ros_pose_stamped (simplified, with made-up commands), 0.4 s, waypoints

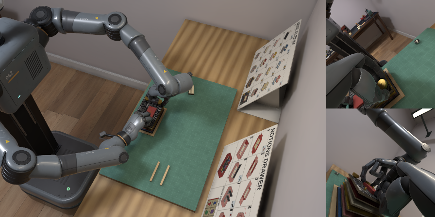R 571 112 90, 27 76 -59, 20 55 81, 0, tips 23 44 80, 23 37 118, 6 44 75, -13 41 66. L 587 217 92, 0 1 -100, 100 -9 0, 29, tips 17 -24 124, 26 -69 124, 6 -70 125, -13 -40 66. Base. Camera 920 -566 1205, -22 55 -81, 93 38 0
right_pose: {position: {x: 0.5711, y: 0.1118, z: 0.0903}, orientation: {x: 0.155, y: 0.878, z: 0.446, w: 0.077}}
right_gripper: {position: 0.0000}
right_thumb: {thumb_x: 0.0233, thumb_y: 0.0441, thumb_z: 0.0804}
right_index: {index_x: 0.0227, index_y: 0.0368, index_z: 0.1180}
right_middle: {middle_x: 0.0056, middle_y: 0.0441, middle_z: 0.0752}
right_ring: {ring_x: -0.0131, ring_y: 0.0405, ring_z: 0.0664}
left_pose: {position: {x: 0.5870, y: 0.2166, z: 0.0917}, orientation: {x: -0.740, y: -0.673, z: -0.003, w: 0.002}}
left_gripper: {position: 0.0290}
left_thumb: {thumb_x: 0.0169, thumb_y: -0.0238, thumb_z: 0.1238}
left_index: {index_x: 0.0255, index_y: -0.0688, index_z: 0.1243}
left_middle: {middle_x: 0.0056, middle_y: -0.0697, middle_z: 0.1247}
left_ring: {ring_x: -0.0131, ring_y: -0.0401, ring_z: 0.0658}
base: {forward: 0.0000, left: 0.0000, turn_left: 0.000}

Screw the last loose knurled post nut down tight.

right_pose: {position: {x: 0.5710, y: 0.1173, z: 0.0885}, orientation: {x: 0.156, y: 0.878, z: 0.447, w: 0.077}}
right_gripper: {position: 0.0005}
right_thumb: {thumb_x: 0.0234, thumb_y: 0.0446, thumb_z: 0.0800}
right_index: {index_x: 0.0237, index_y: 0.0437, index_z: 0.1219}
right_middle: {middle_x: 0.0056, middle_y: 0.0439, middle_z: 0.0755}
right_ring: {ring_x: -0.0129, ring_y: 0.0405, ring_z: 0.0663}
left_pose: {position: {x: 0.5870, y: 0.2201, z: 0.0906}, orientation: {x: -0.434, y: -0.901, z: -0.001, w: 0.001}}
left_gripper: {position: 0.0288}
left_thumb: {thumb_x: 0.0166, thumb_y: -0.0235, thumb_z: 0.1235}
left_index: {index_x: 0.0256, index_y: -0.0689, index_z: 0.1242}
left_ring: {ring_x: -0.0131, ring_y: -0.0401, ring_z: 0.0668}
base: {forward: 0.0000, left: 0.0001, turn_left: 0.000}
